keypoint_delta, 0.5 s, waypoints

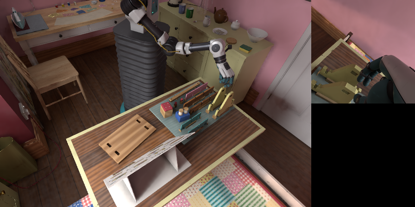R 425 738 845, 0 100 0, 61 0 -79, 23, tips 15 28 124, 24 66 125, 6 66 125, -10 40 66, -22 39 59. Base. Camera 966, 2 74 67, 100 -3 0

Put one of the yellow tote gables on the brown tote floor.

R500585498503499497497499504t500500500i501500501m500500500l500500500 B500500500
